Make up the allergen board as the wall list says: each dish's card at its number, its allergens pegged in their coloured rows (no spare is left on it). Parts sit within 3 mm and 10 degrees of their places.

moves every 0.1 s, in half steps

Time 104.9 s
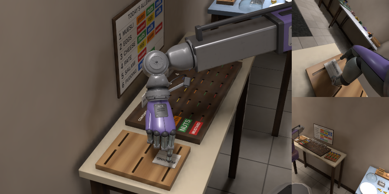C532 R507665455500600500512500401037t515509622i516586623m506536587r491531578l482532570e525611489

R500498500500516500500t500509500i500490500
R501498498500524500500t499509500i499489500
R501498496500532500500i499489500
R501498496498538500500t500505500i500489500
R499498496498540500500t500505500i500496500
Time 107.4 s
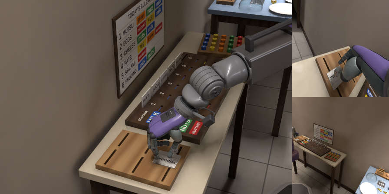C532 R505665448500600500401500488006t515530622i516565622m506536587r491531578l482532570e554611467

R501498494500540500500
R501498494500540500500
R499498494500540500500
R499498496500540500500
R499498496500536500500
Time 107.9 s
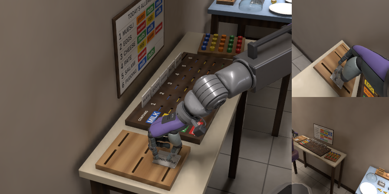C532 R505665447500600499402500521006t515530622i516565622m506536587r491531578l482532570e554611458

R500498498502530500500
R500500498502522500500
R500500500500514500500
R500502500500508500500
hold
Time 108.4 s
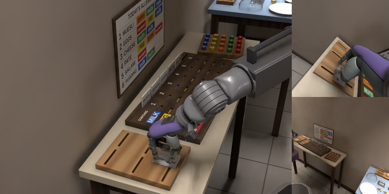C532 R504666446500600500408500538006t515530622i516565622m506536587r491531578l482532570e552611453

hold
hold
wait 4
R502502500
R502506500
R502514500
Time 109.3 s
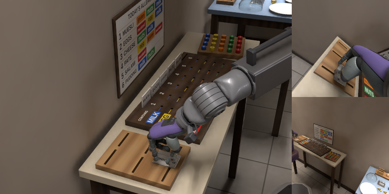C532 R504667446500600500408500538006t515530622i516565622m506536587r491531578l482532570e552612452

R502520500
R502524500
R502522500
R502516501
R502508501
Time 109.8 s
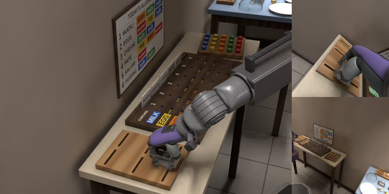C532 R504672446500600500408500538006t515530622i516565622m506536587r491531578l482532570e552616452

R503502505
R504500509
R504500509
R505500511
R506500517t498499500
